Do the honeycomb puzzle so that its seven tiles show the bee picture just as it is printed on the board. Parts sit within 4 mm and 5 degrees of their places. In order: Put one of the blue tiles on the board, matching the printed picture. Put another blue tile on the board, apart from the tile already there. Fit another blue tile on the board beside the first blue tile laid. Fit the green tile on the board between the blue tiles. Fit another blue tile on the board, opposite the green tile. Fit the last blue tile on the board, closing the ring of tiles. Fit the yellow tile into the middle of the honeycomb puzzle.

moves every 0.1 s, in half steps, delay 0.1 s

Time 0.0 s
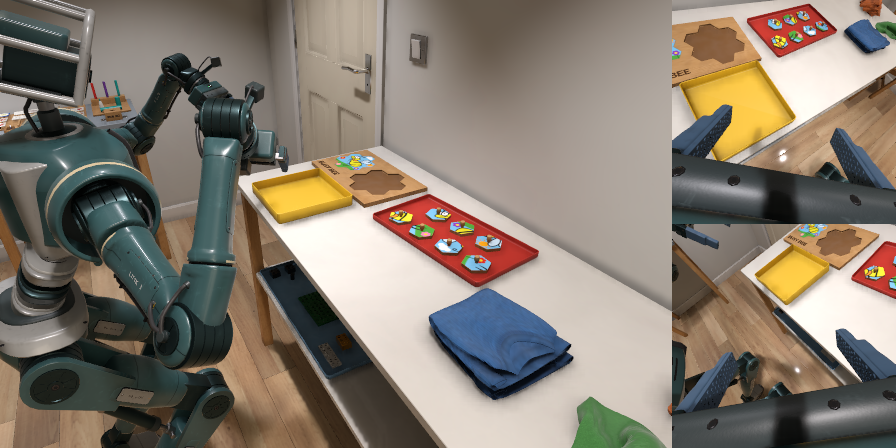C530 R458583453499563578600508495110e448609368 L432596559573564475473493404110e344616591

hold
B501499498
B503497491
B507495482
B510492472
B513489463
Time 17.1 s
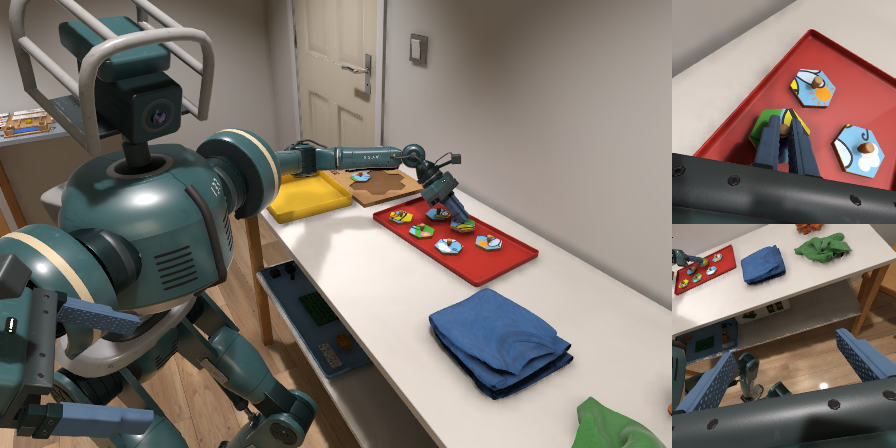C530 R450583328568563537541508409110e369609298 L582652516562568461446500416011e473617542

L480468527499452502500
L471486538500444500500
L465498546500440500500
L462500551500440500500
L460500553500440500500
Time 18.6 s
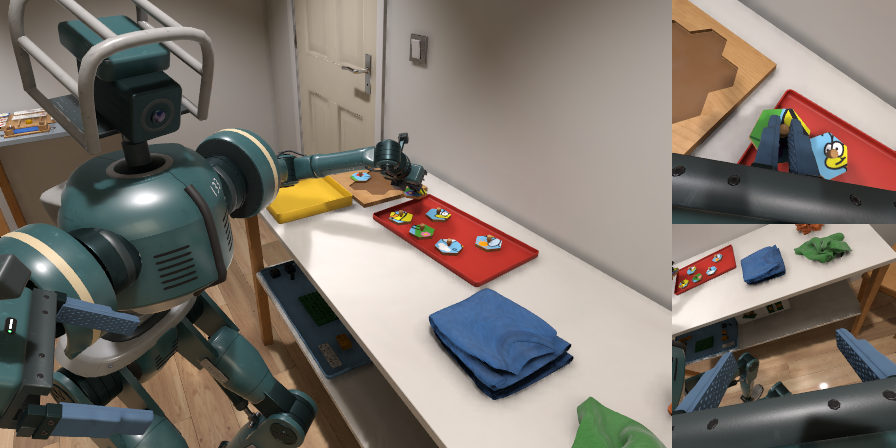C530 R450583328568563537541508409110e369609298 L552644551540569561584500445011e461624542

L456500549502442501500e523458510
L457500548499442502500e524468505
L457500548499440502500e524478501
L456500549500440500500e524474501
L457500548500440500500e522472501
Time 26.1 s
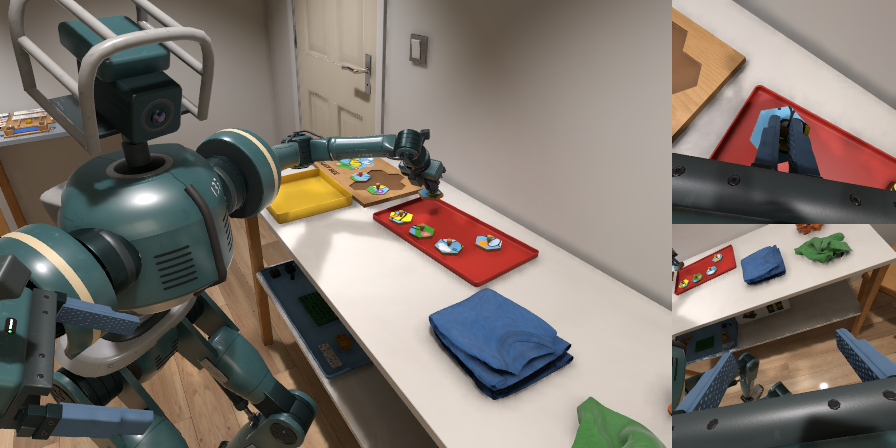C530 R450583328568563537541508409110e369609298 L562643550544577546573499431011e467616544

L455500589503528500500e422542501
L455500589503528500500
L457498588500530500500
L457500588500530500500
L457500588503530500500
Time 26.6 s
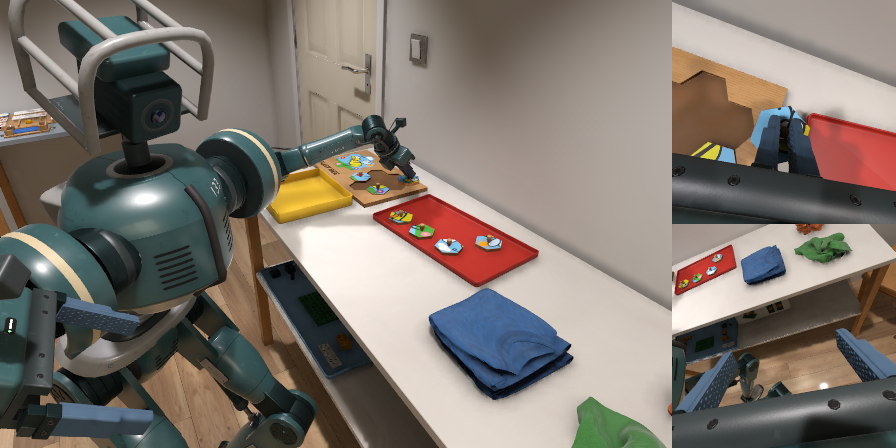C530 R450583328568563537541508409110e369609298 L551643572554577534554499416011e452624543

L457500588503530500500
L457498588501530498500
L457500588501528498500
L457502583502528501500
L461504578502530501500
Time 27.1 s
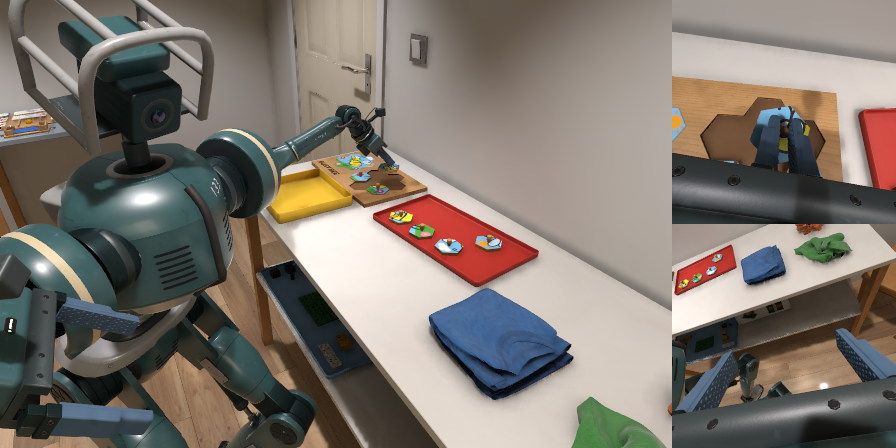C530 R450583328568563537541508409110e369609298 L538644597562577517527499404011e447623544

L469514562503528500500
L476526545503524500500
L488528526502516501500
L496522512502510501500
L498514503
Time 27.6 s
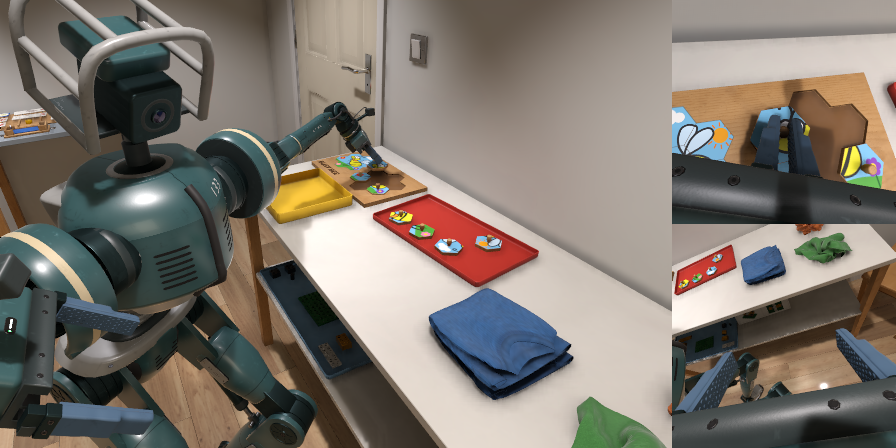C530 R450583328568563537541508409110e369609298 L532649608564577505508500400011e453619545

hold
hold
hold
L501502498
L500506497
L500510497
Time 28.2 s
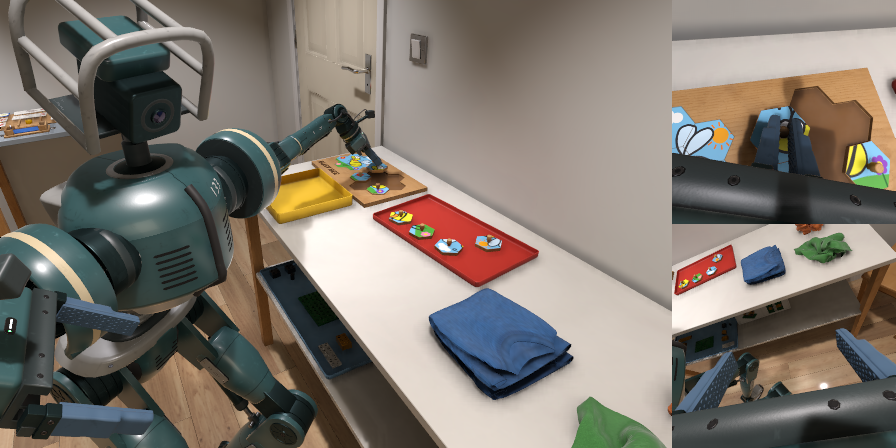C530 R450583328568563537541508409110e369609298 L532650607564577505508500400011e453619545

L500512497
L501512496
L500510497
L498510499
L499512502
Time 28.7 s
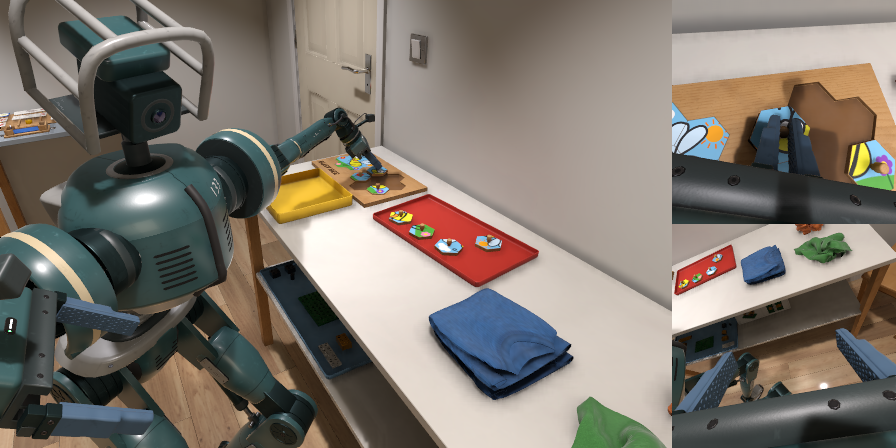C530 R450583328568563537541508409110e369609298 L532653607564577505508500400011e452621544

L499512502
L499510502
L498508503
hold
hold
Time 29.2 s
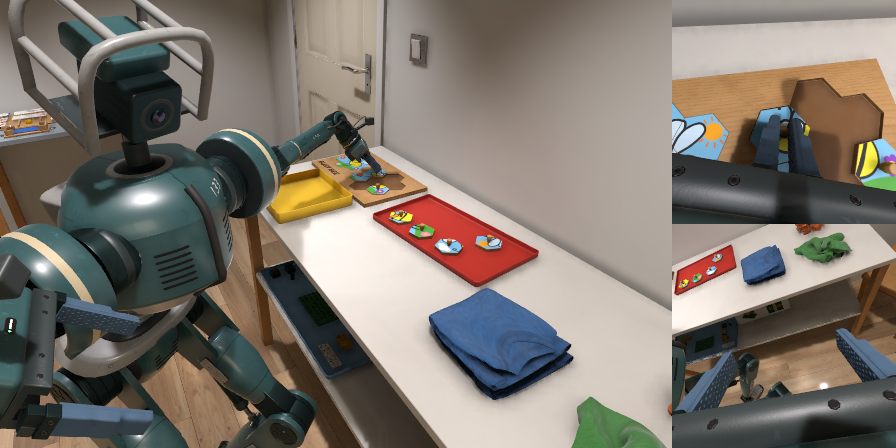C530 R450583328568563537541508409110e369609298 L532655607564577505507500400011e453622544

L499502502500500500512
hold
hold
hold
hold
hold
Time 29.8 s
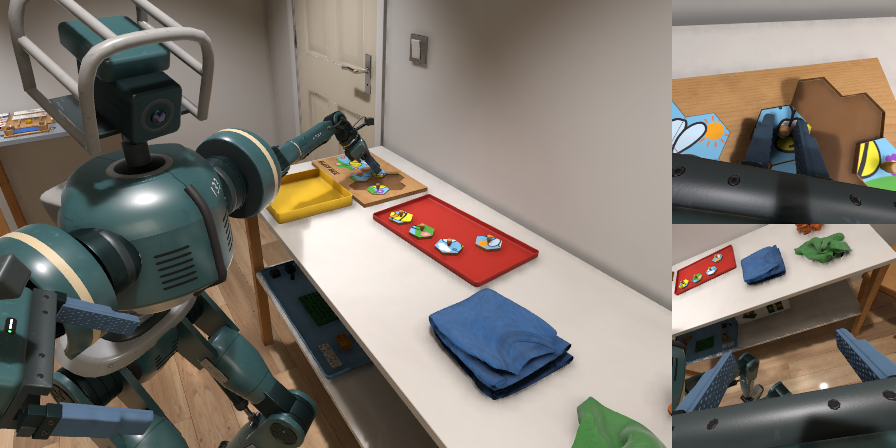C530 R450583328568563537541508409110e369609298 L531655607564577505507500400023e453622544

L500478500500496500518
L501458498500492500500
L504450485500482500500
L506456469499468502500e470522493
L512470444499456502500e469544482
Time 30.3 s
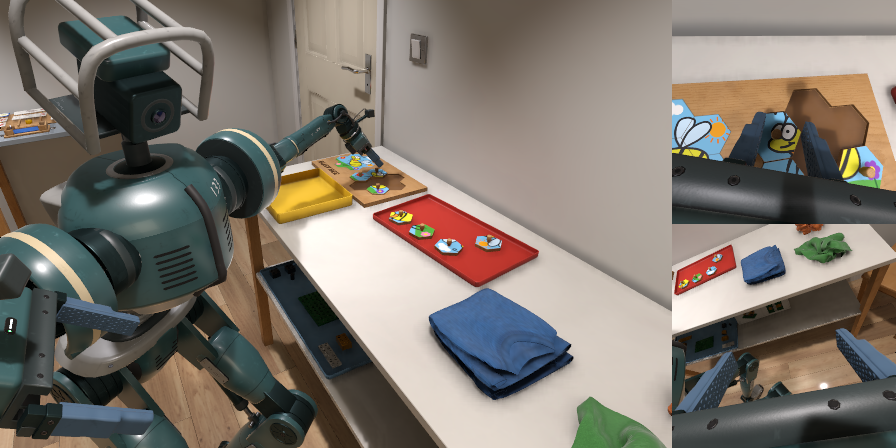C530 R450583328568563537541508409110e369609298 L532646604562577514521500402041e448622544

L519488422499448502500e470544480
L522498401499446502500e475532484
L524500388497446500500
L527500385497446500500
L527500385497446500500e536492505
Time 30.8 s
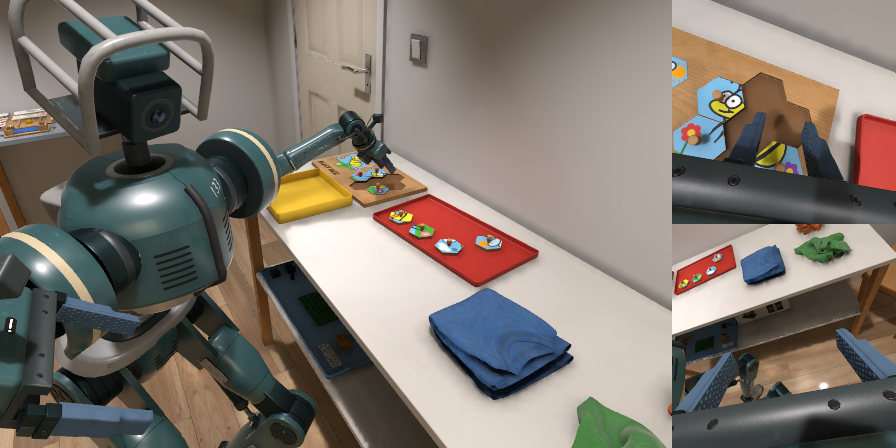C530 R450583328568563537541508409110e369609298 L538645582550578539561501421041e443630540

L527500385497446500500e557478510
L527502385496446502500e579468512
L527500385496446502500e594442515
L524500385496446502500e606416512
L521502386496446502500e614400501
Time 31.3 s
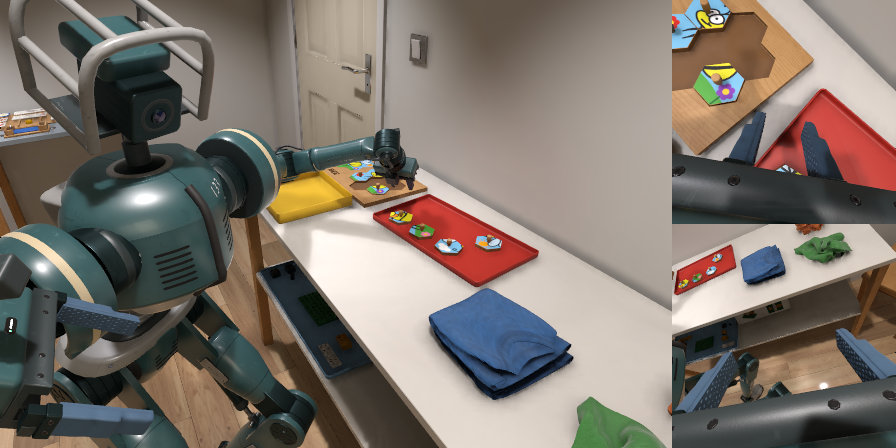C530 R450582328568563537541508409110e369609298 L545644551525578557591500459041e460622543

L523502390497448500500e623380483
L520502400497450500500e620358463
L516500409496452502500
L512506421496452502500
L510516433497452500500e580410417
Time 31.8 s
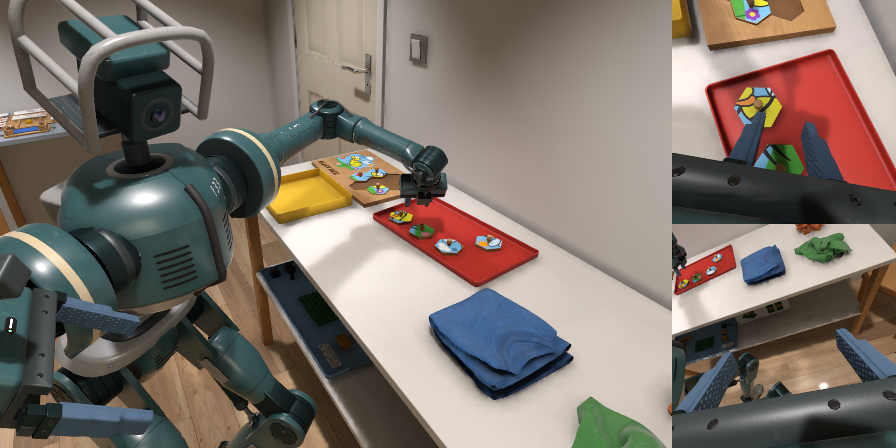C530 R450583328569563537541508409110e370609298 L551645522494578562600500508041e496582532

L509522452496462499500e556444432
L506518475496476499500e531472458
L502512491497488500500
hold
hold
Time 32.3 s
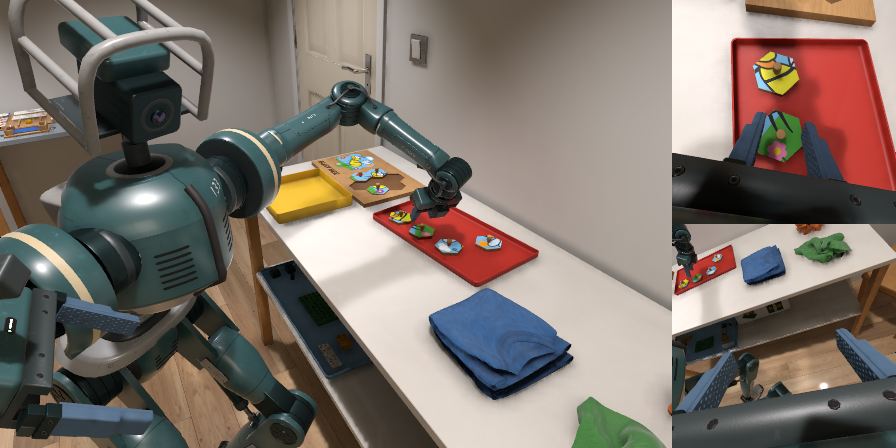C530 R450583328568563537541508409110e369609298 L553649515482579558596500529041e505575522

L501500498498500499500
hold
L500500500
L500508500500500500489
L502522501
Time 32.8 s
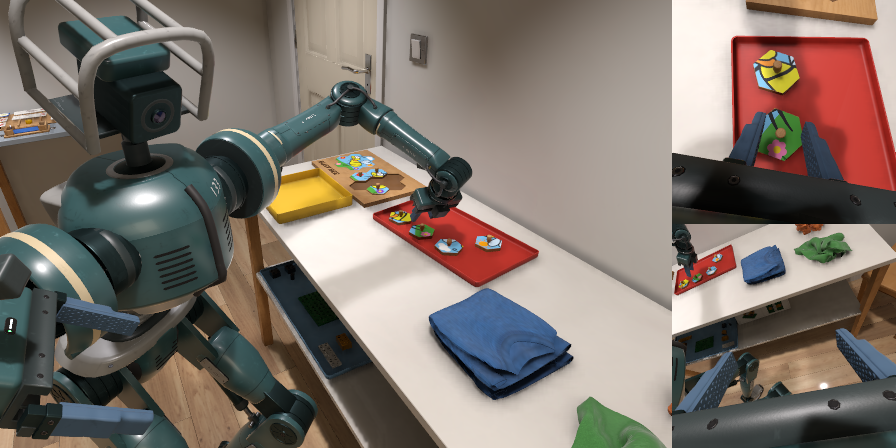C530 R450583328568563537541508409110e369609298 L553649515483580558596500529041e505575522

L503532500
L500532500
L500522500
hold
hold
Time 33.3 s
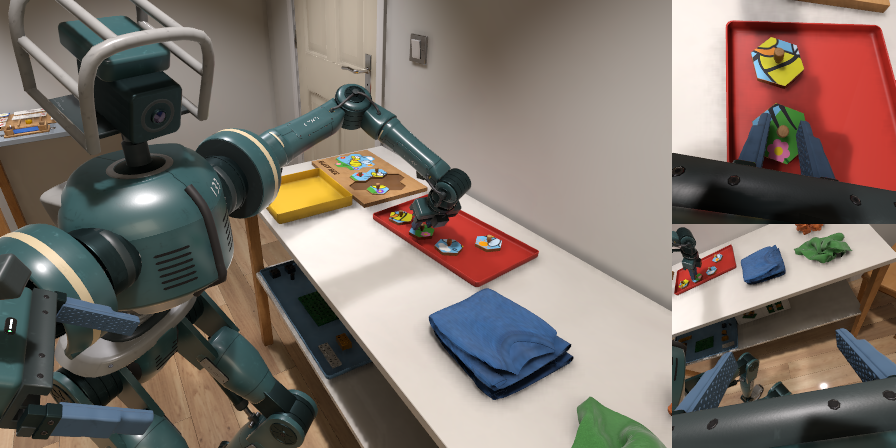C530 R450583328568563537541508409110e369609298 L553655515483580558596500529030e507576520

hold
L500500500500500500470
hold
hold
hold
hold
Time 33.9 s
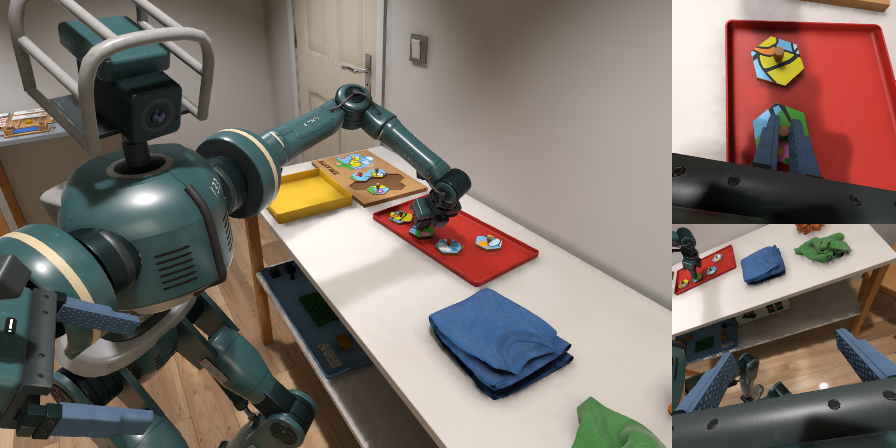C530 R450583328568563537541508409110e369609298 L553655515483580558596500529011e507576520

hold
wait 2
L500478500500504500500
L500458503500508500500
L496448512500522500500
L492454521500536500500
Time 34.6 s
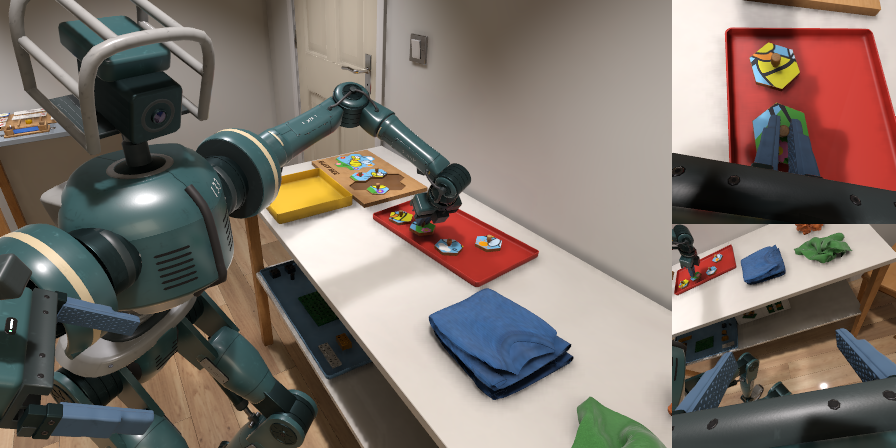C530 R450583328568563537541508409110e369609298 L553650516485580558597500524011e503575524

L487470528500538500500
L486488532501536498500
L488498533501534498500e438596563
L486500532500536500500e436646552
L484500535500536500500e429668532
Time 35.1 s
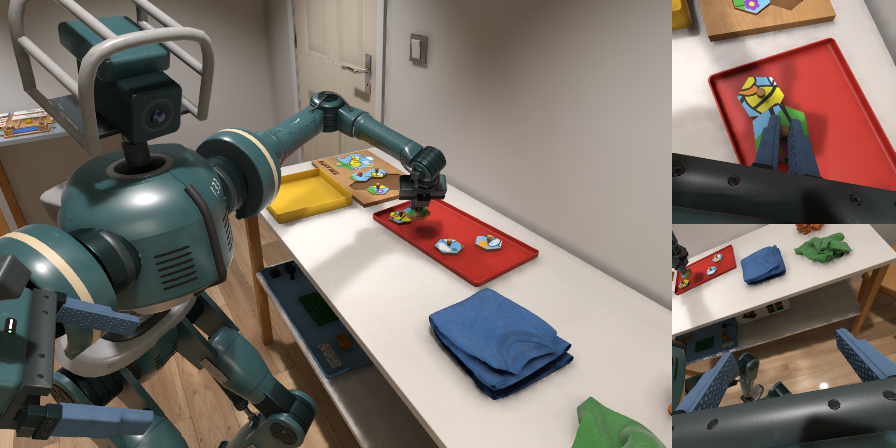C530 R450583328568563537541508409110e370609298 L550644523506580559600500490011e487596539

L480500543503532500500e426644515
L478500546503532500500e424602508
L472500557501542498500e407576507
L467500570501554498500e379556511
L462498577503560500500e365546506
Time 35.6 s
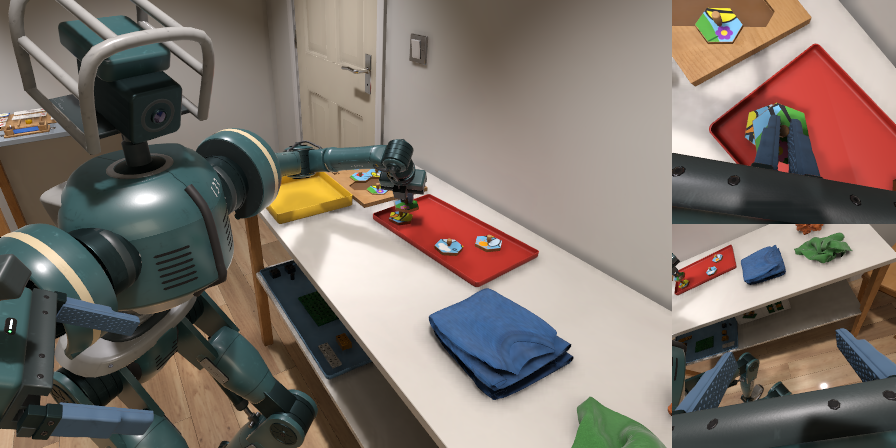C530 R450583328568563537541508409110e370609298 L543645536527580553590499456011e462624542

L462496577503562500500e374546491
L462498577503562500500e390544477
L462500577503562500500
L461498576501562498500e426518479
L461498576501562498500e456522479
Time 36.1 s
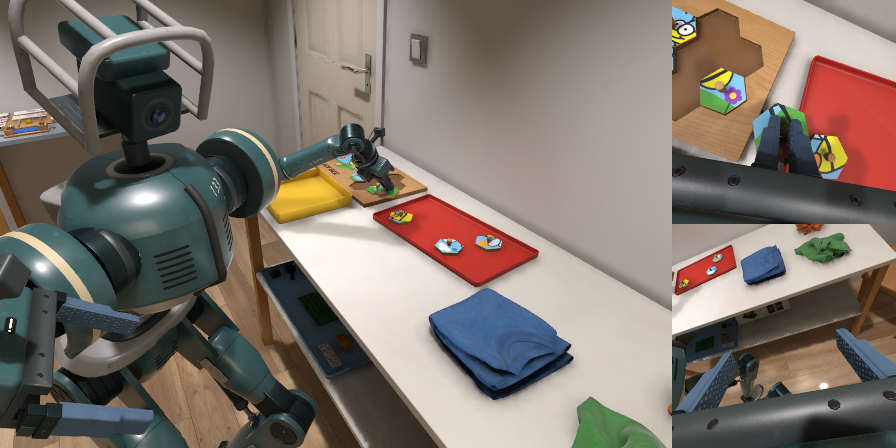C530 R450582328568563537541508409110e370609298 L532645556551580531552500414011e434633537

L462500574503564500500e477512488
L462500574503564500500e489492502
L462500571503562500500
L463502570503562500500e522472521
L470512557503560500500e536474522
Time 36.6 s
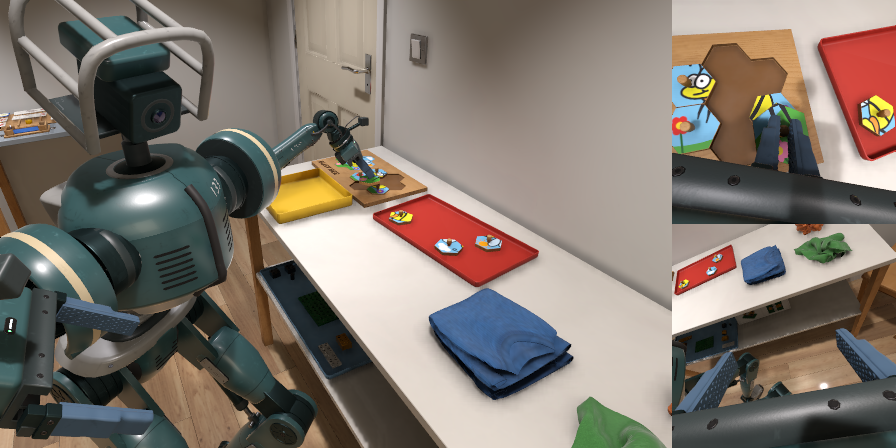C530 R450582328569563537541508409110e370609298 L521644576560580498497500400011e433630538

L476526542503554500500e540478520
L485528524502540501500e531480516
L494524511502526501500
L498516503502512501500
L499508502500504500500
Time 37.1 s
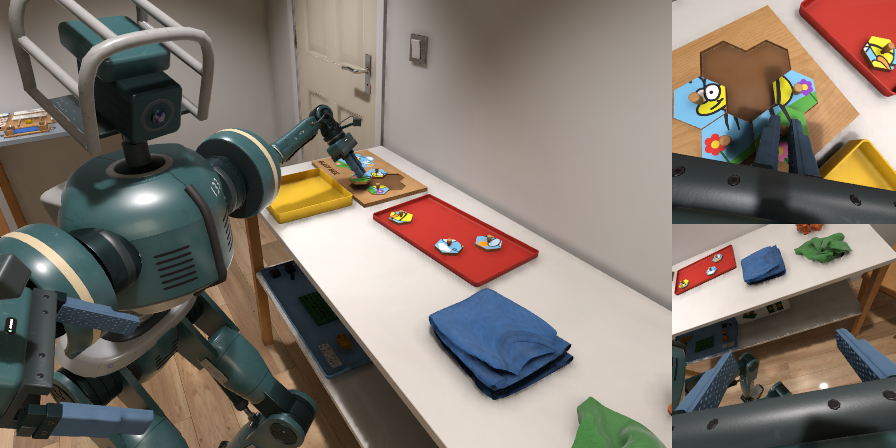C530 R450583328568563537541508409110e370609298 L517650584555580476460500408011e439626542

hold
hold
hold
L501502498
L501508498
L501512498500498500500
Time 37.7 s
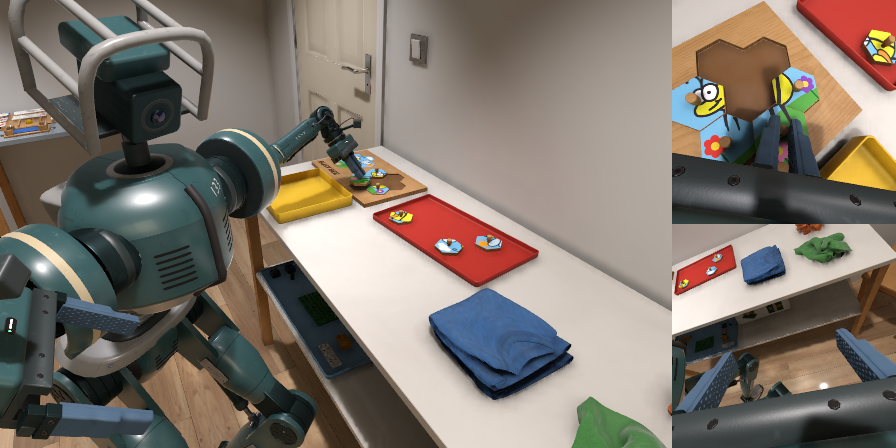C530 R450583328568563537541508409110e370609298 L517651584555580475459500409011e440626542

L502512501
L502510501
L500510500
L498510499
L498510499
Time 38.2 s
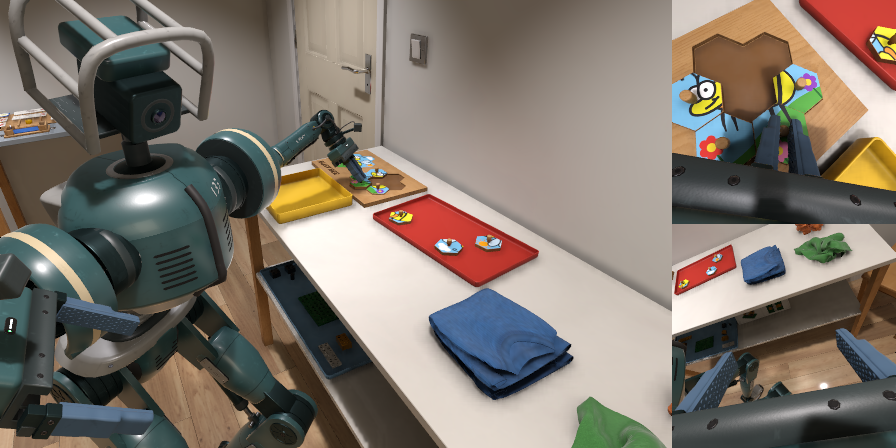C530 R450583328568563537541508409110e370609298 L517654584555580476460500408011e439628541

L498508499
hold
hold
L500500500500500500512
hold
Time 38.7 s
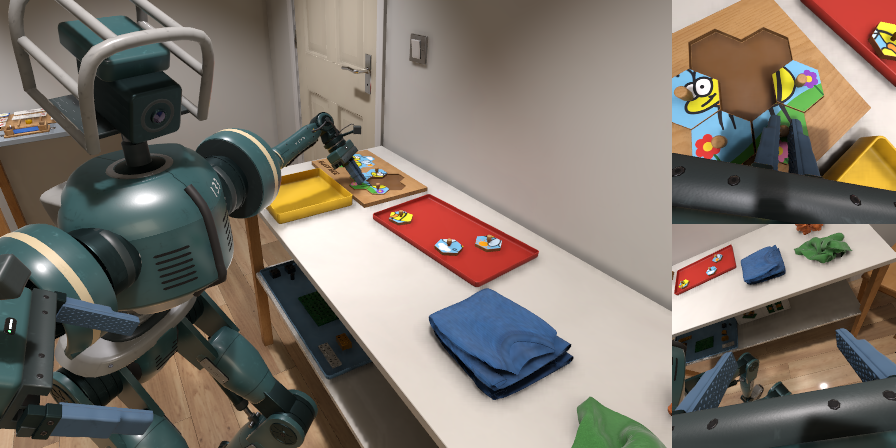C530 R450583328568563537541508409110e370609298 L517655583556580476460500408011e439628541

hold
L500500500
hold
hold
L500480500500502500519
L501460498
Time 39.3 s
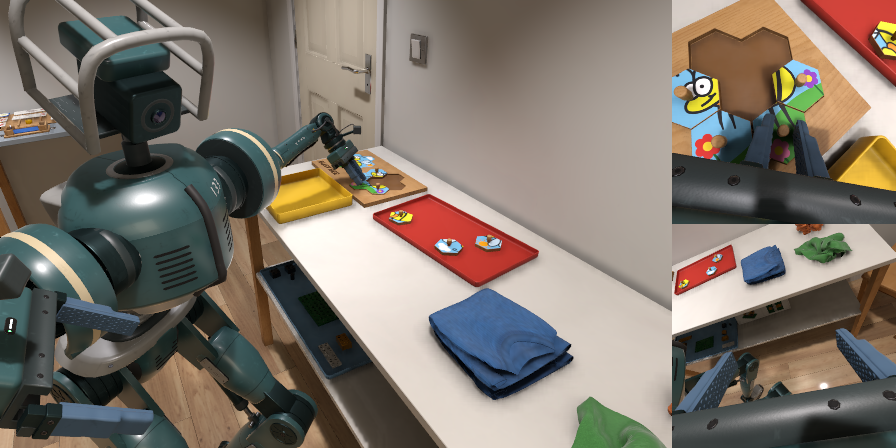C530 R450583328568563537541508409110e370609298 L516655583555580476460500408023e439628540

L506450485498508499500
L514456471498514496500
L527472450498520496500
L538488429498522496500
L546498412497522498500
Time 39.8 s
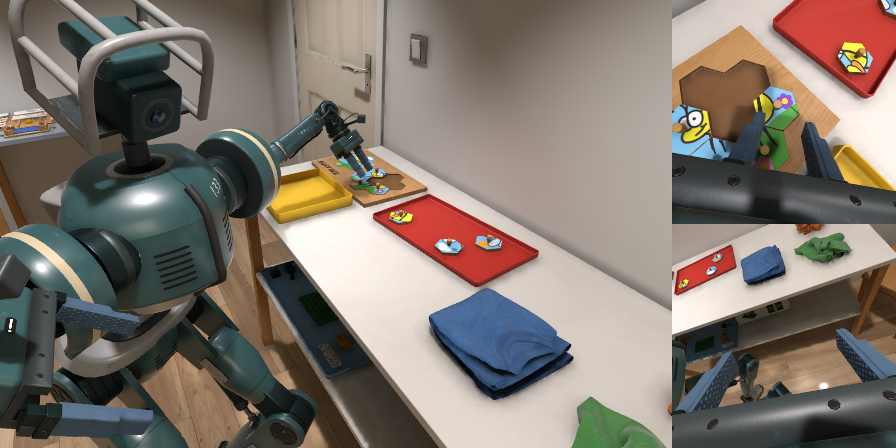C530 R450583328568563537541508409110e370609298 L521645576554578469449500414042e441625542

L551500403497522498500
L553498400498524496500
L554498398496524495500e530516493
L553500400495522496500
L553500402495522496500
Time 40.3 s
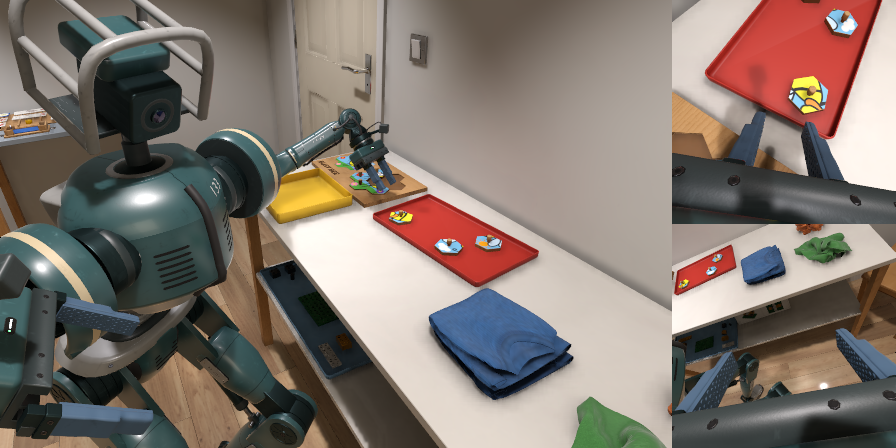C530 R450582328568563537541508409110e370609298 L537645547548575455431500428042e448630540

L552498401495524496500
L553498400495524496500
L555498401495522496500
L553500402495522496500
L552500401495524496500
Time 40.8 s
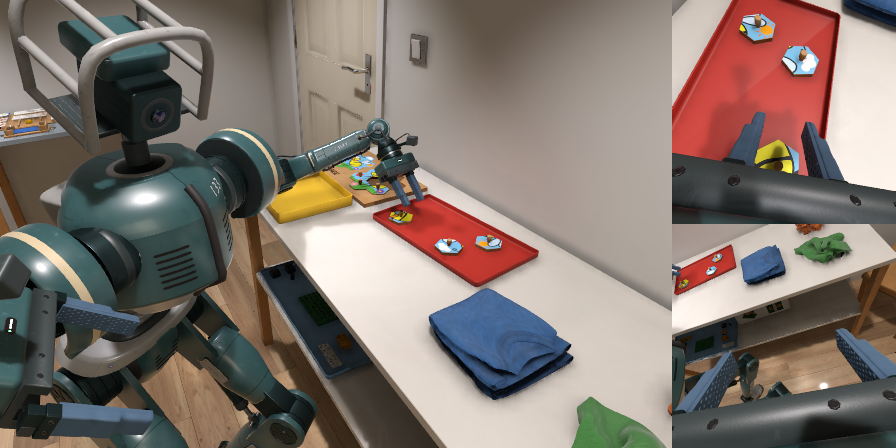C530 R450583328568563537541508409110e370609298 L552645520539572442417500444042e460628540

L553498402497524498500
L551498406497522498500
L549502412494522498500
L538512429494520498500
L529520452495518496500
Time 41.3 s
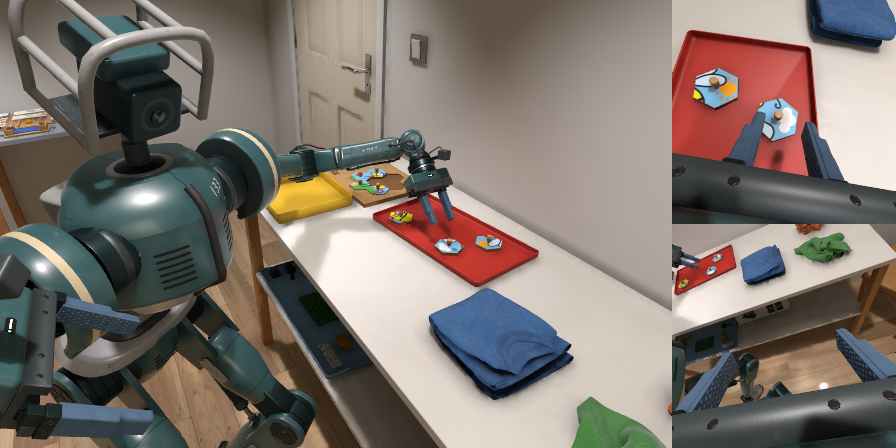C530 R450583328568563537541508409110e370609298 L564645498528569434408499461042e474621540

L516520475497512498500
L507514490498506499500
L502508497
hold
hold
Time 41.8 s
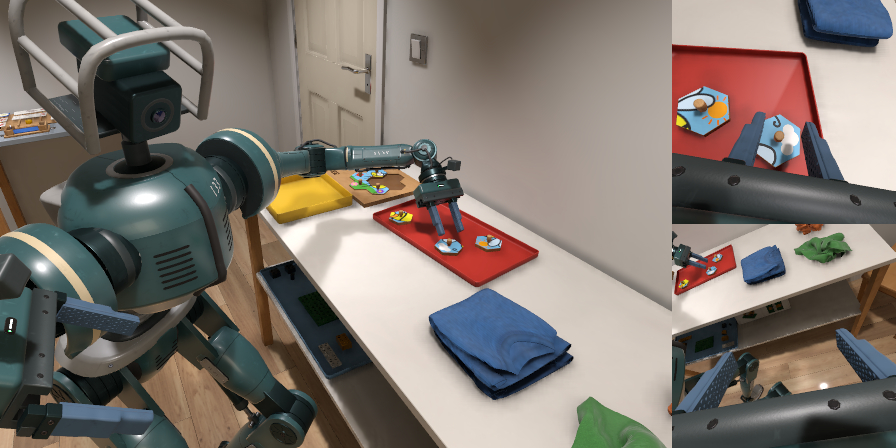C530 R450583328568563537541508409110e370609298 L567649493523568430405500468042e480617539

hold
L500516500500500500488
L501532498
L501536498
L502528501
L500518500
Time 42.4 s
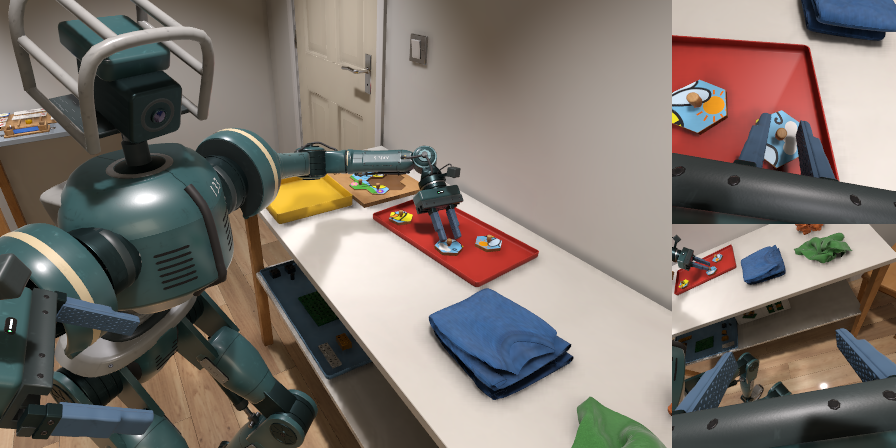C530 R450583328568563537541508409110e370609298 L567655493523568430405500469030e480619538

hold
L500500500
hold
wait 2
L500500500500502500470
hold
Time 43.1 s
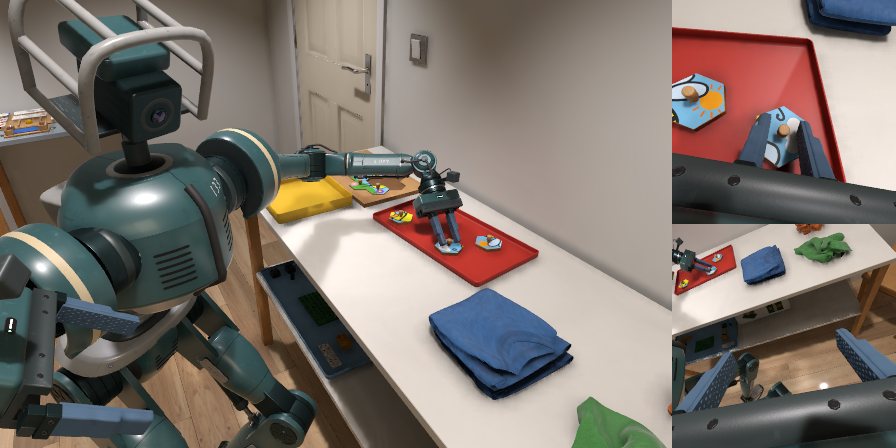C530 R450583328568563537541508409110e370609298 L567656493523568430405500469030e480620538

L500500500500500500500
hold
hold
hold
hold
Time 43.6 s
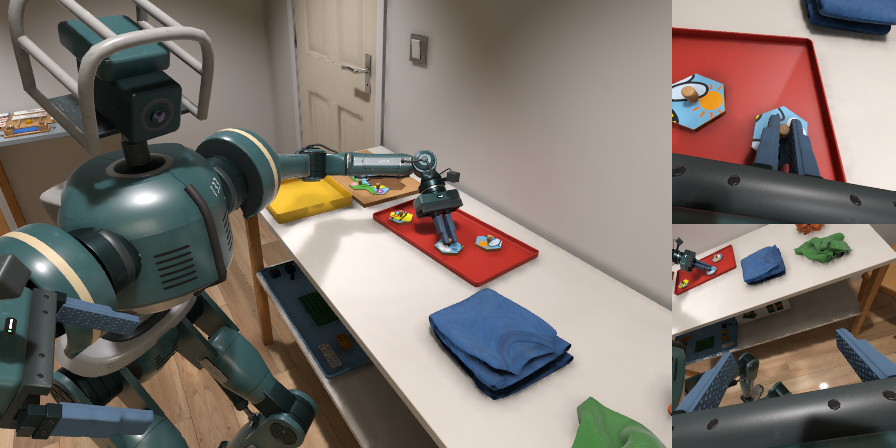C530 R450583328568563537541508409110e370609298 L567656493523568430405500469011e480619538

hold
L500476500500496500500
L500454503500492500500
L497446510500478500500
L496452522500462500500
L494470541499450502500
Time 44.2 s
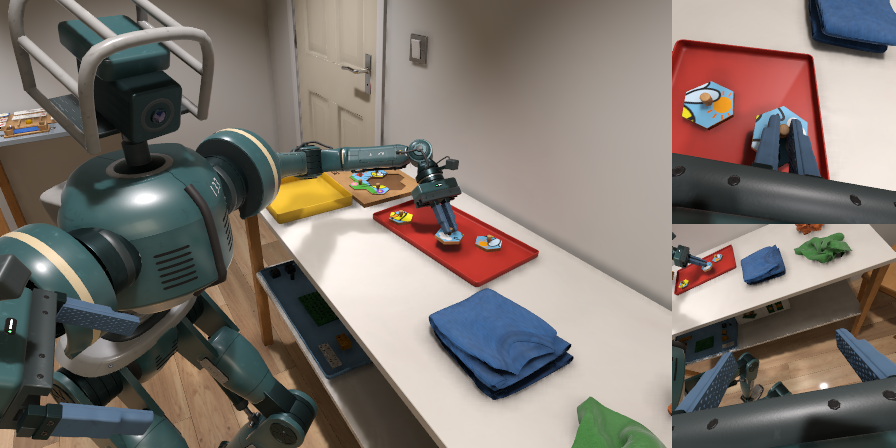C530 R450583328568563537541508409110e370609298 L567646495534568435411500454011e474620540

L492486557499442502500
L490498570500438500500
L488500576500438500500
L487500580500438500500
L487500580500438500500
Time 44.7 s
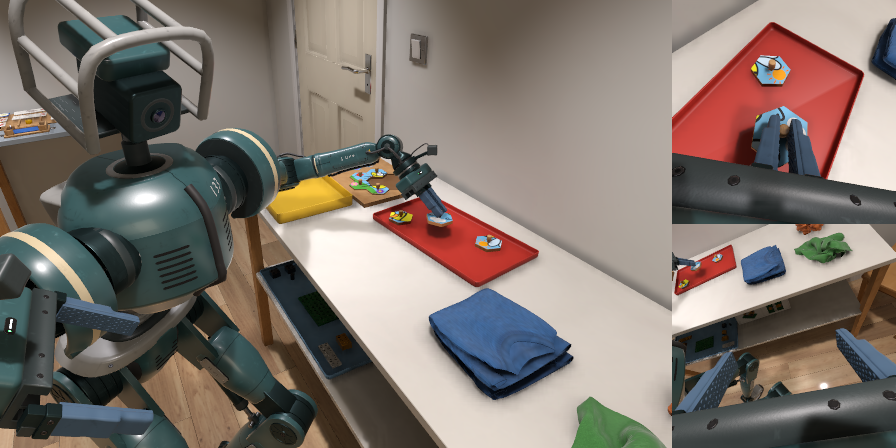C530 R450583328568563537541508409110e370609298 L564644511561568459445500417011e460627541

L486500579499438502500
L486500579499438502500
L484502581500438500500
L486502582500438500500
L486500582500438500500
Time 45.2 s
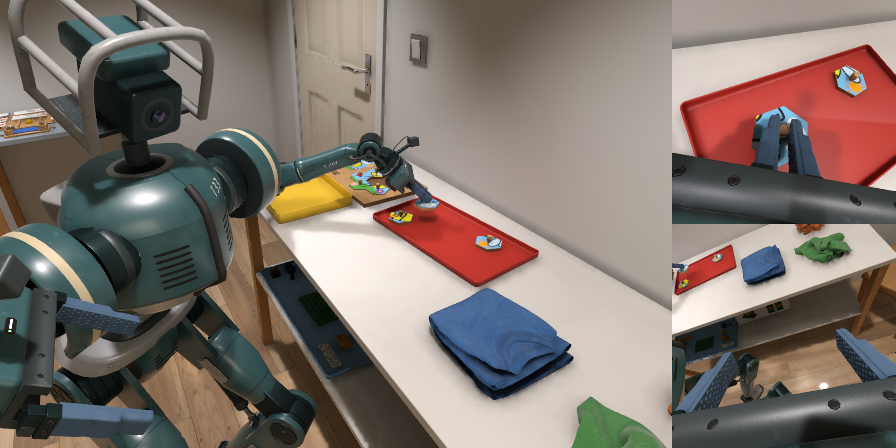C530 R450583328568563537541508409110e370609298 L559644535574568503504500400011e448633539

L484500581499436502500
L483502580499436502500
L483502580502438501500
L483500582502438501500
L482500581500438500500
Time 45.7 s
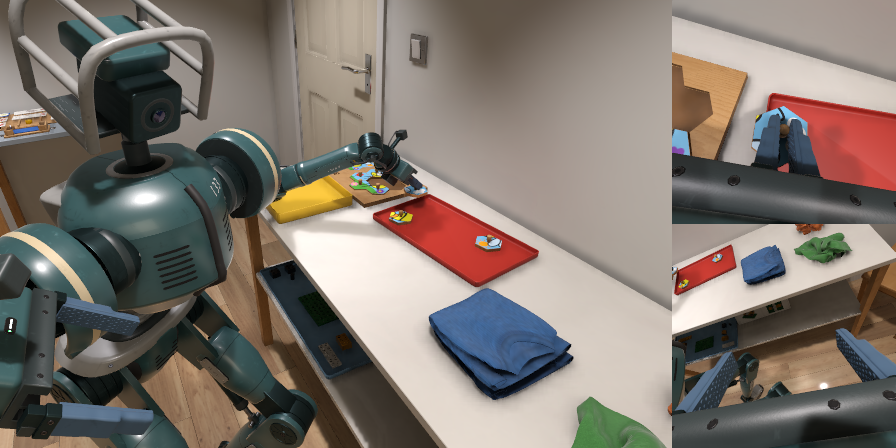C530 R450583328568563537541508409110e370609298 L554644557559568543558500419011e452634538

L483500580500438500500e534484508
L480502580500438500500e533458520
L481500578500438500500e533434530
L481500578499438502500e540426527
L481502578499438502500e550434517
